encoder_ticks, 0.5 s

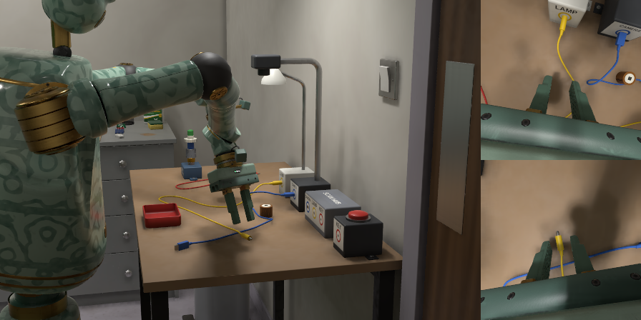R joints 115 -14 -127 80 -104 91 -55, 472 10 53, 16 -39 -91, -92 -40 1, 30. L joints 103 68 -98 114 96 -84 75, 524 334 119, 37 1 -93, 1 -100 -1, 29. Torso joints 279. Base. Camera 191 -1355 503, 19 96 -22, 98 -20 -1
3359,1890,603,2962,862,3088,1426,30,3215,2817,935,3346,3138,1096,2896,29,279,0,0,2048

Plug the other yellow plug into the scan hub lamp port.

3254,1905,640,2909,743,3134,1412,30,3214,2817,935,3345,3137,1097,2896,29,279,0,0,2048
